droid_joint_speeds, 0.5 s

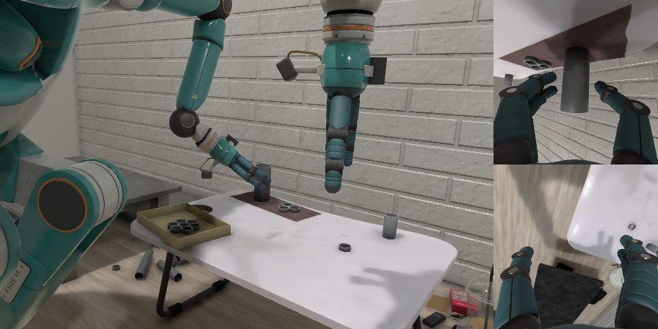R joints 121 22 -65 78 72 -98 -10, 557 106 459, 0 0 -100, 0 100 0, 126, tips 0 -75 146, 12 74 147, -12 74 147. L joints 42 103 -86 123 -43 -72 71, 356 544 318, 72 35 -59, -45 89 -1, 57, tips 0 38 146, 12 -36 146, -12 -36 146. Torso joints 56. Camera 572 -382 560, -26 94 -21, 96 27 3

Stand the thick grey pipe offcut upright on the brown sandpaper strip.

[0.00, 0.00, 0.00, 0.00, 0.00, 0.00, 0.00, 0.00, 0.000, 0.000, 0.000, 0.000, 0.000, 0.000, 0.000, 0.000, 0.000, -0.18, 0.22, -0.09, 0.38, -0.17, -0.27, 0.04, 0.35, 0.000, 0.014, 0.000, 0.000, -0.013, 0.000, 0.000, -0.013, 0.000, 0.000]
